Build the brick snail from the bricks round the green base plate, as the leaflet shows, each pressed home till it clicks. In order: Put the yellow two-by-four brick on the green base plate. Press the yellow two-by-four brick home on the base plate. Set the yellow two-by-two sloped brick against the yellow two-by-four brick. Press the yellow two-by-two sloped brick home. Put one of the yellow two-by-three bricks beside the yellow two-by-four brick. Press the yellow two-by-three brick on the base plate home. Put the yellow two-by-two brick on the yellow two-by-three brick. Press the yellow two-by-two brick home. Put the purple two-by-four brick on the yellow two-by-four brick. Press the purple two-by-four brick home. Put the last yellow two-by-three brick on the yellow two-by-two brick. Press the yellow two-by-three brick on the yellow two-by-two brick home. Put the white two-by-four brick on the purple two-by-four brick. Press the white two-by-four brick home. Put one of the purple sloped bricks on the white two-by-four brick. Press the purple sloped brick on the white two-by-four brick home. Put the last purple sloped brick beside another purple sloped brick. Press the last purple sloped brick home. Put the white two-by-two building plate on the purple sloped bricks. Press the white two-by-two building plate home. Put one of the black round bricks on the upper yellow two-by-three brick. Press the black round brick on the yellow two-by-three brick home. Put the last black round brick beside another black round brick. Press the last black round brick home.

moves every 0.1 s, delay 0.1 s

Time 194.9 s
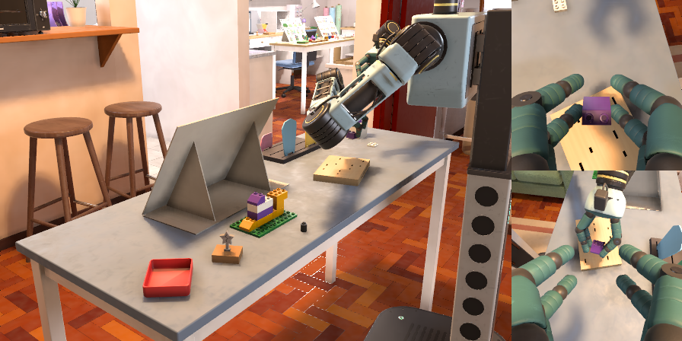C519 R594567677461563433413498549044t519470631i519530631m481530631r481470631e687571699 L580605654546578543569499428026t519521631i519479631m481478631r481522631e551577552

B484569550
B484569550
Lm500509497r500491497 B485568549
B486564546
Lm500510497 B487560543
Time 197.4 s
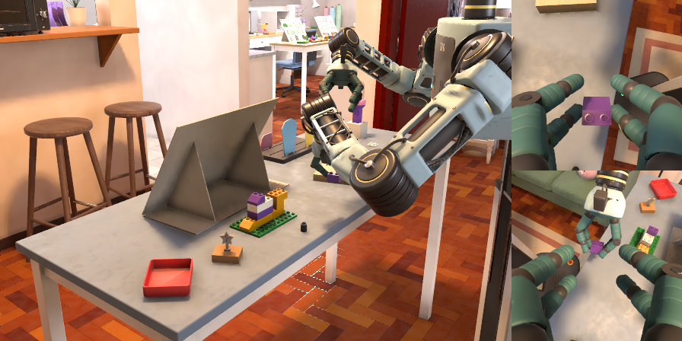C519 R557567583486563424401497515044t519470631i519530631m481530631r481470631e632569638 L552604556528578555590499456026t519521631i519479631m481478631r481522631e560577450

L497499498500501500500r500488497
L481494495500503500500m500512497
L463489491500505501500
L450488489500507501500m500512496
L444490488500508501500
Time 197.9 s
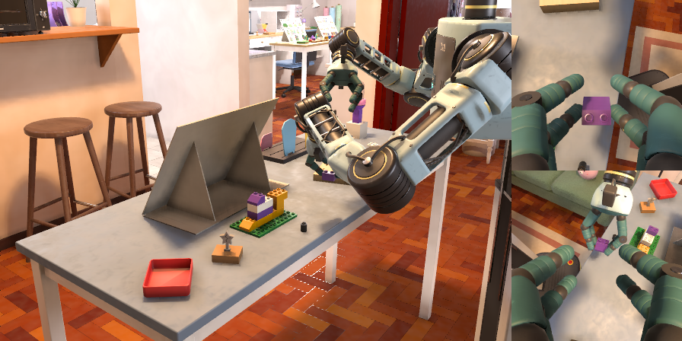C519 R557567583486563424401497516044t519470631i519530631m481530631r481470631e633569638 L547603556529579554589499454026t519521631i519479631m481478631r481521631e558575451

L442496488500509500500
R502500498 L443501488501509500500
L444507488501508501500
L448512488500507501500
L456514490500506501500
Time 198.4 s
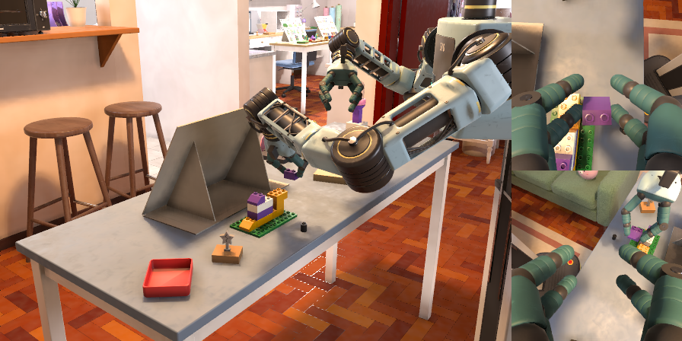C519 R557567583486563424401497516044t519470631i519530631m481530631r481470631e632569638 L523601551536578551582499443026t519521631i519479631m481479631r481522631e551568458

L467513491500505501500r500487496
L482509493500503502500
hold
hold
L503500497m500512496
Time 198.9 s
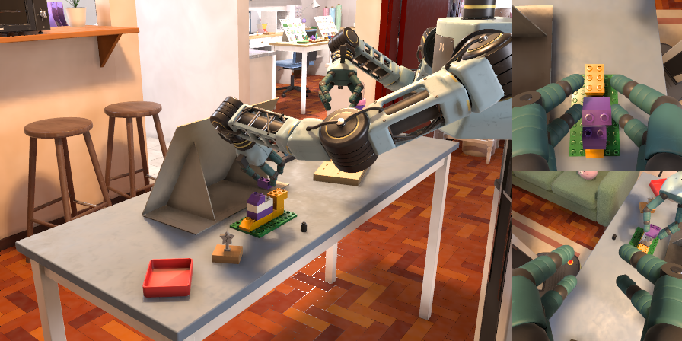C519 R557567583486563424401497516044t519470631i519530631m481530631r481470631e633569638 L509605549540578548577500437026t519521631i519479631m481479631r481522631e548563467

hold
Lr500487495
hold
hold
hold
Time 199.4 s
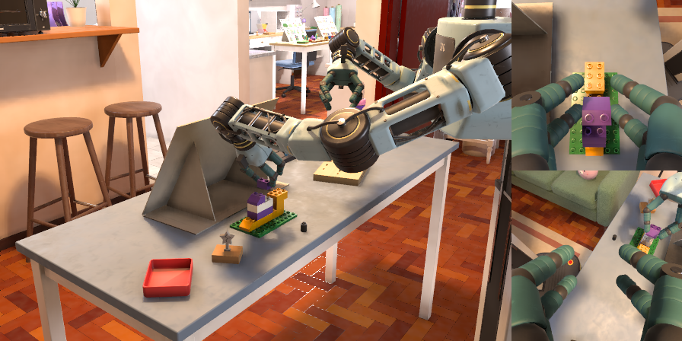C519 R557567583486563424401497515044t519470631i519530631m481530631r481470631e633569638 L509606548539579548578500437026t519521631i519479631m481479631r481521631e548562467

Lr500487496
hold
Lm500513496
hold
hold
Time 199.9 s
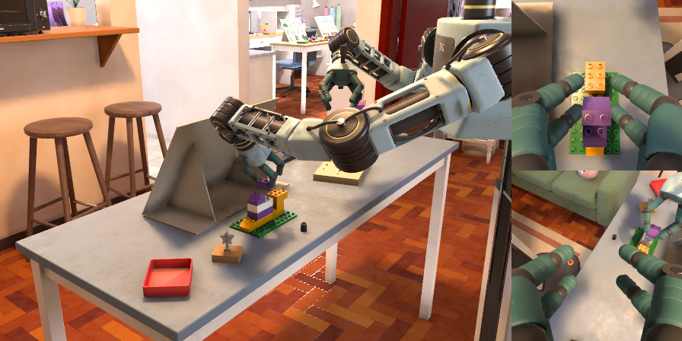C519 R557567583486563424401497515044t519470631i519530631m481530631r481470631e633569638 L508606548539579548578500437026t519521631i519479631m481478631r481521631e548563467

L503504499
L502509500
L502513499
L503514498
L504511498
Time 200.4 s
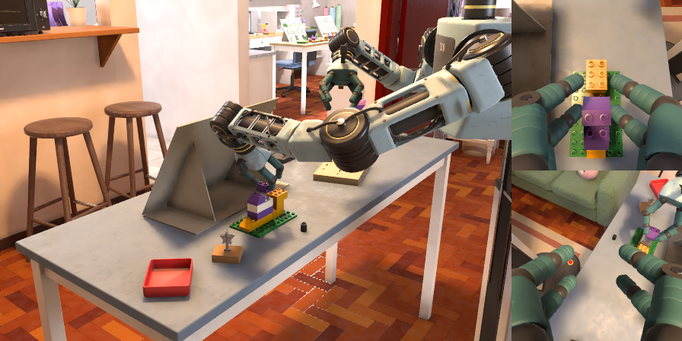C519 R557567583486563424401497516044t519470631i519530631m481530631r481470631e633569638 L508609549539579548578500437026t519521631i519479631m481478631r481521631e548563468

L504507498
L504503498m500514496
hold
hold
Lr500486497
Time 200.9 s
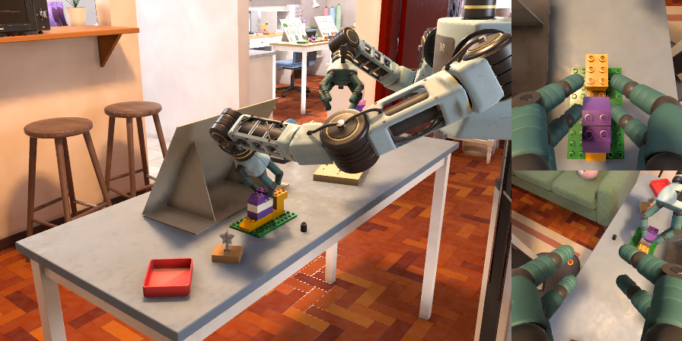C519 R557567583486563424401497515044t519470631i519530631m481530631r481470631e633569638 L508612548539579548578499438026t519521631i519479631m481478631r481521631e548564469

hold
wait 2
L505497499
L505496499r500486495
hold
hold
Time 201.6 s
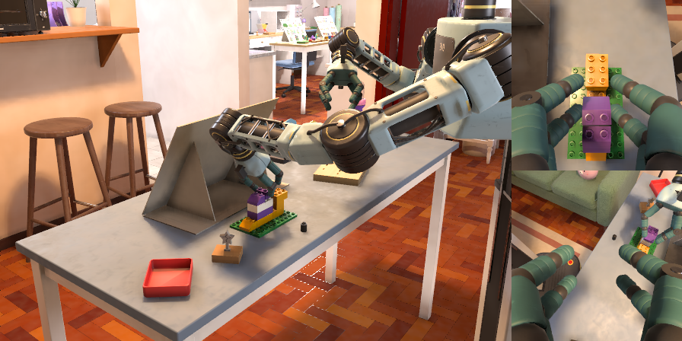C519 R557567583486563424401497516044t519470631i519530631m481530631r481470631e633569638 L508612548539579548578499438026t519521631i519479631m481479631r481521632e548564469

hold
L505497499501502501500m500515495
hold
L505498499
L505500499
